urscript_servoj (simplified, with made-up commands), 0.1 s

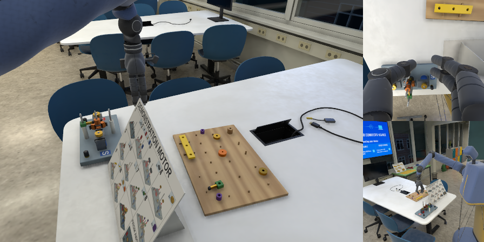R joints 120 31 -123 108 -67 19 -61, 738 -154 211, -1 0 -100, -71 -70 1, 31, tips 0 -27 177, 15 26 178, -15 27 178. Torso joints 621. Base. Camera 123 -710 650, 71 43 -56, 51 -86 -1
servoj([2.0883, 0.5324, -2.1390, 1.8883, -1.1705, 0.3383, -1.0576])
rq_move(203)
set_thumb([0.000, -0.027, 0.177])
set_index([0.015, 0.026, 0.178])
set_middle([-0.015, 0.027, 0.178])
set_torso([0.621])
set_base([0.000, 0.000, 0.0000])

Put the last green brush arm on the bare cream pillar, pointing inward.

servoj([2.0999, 0.5854, -2.2039, 1.8738, -1.1560, 0.3242, -1.2608])
set_middle([-0.015, 0.026, 0.178])
set_torso([0.620])
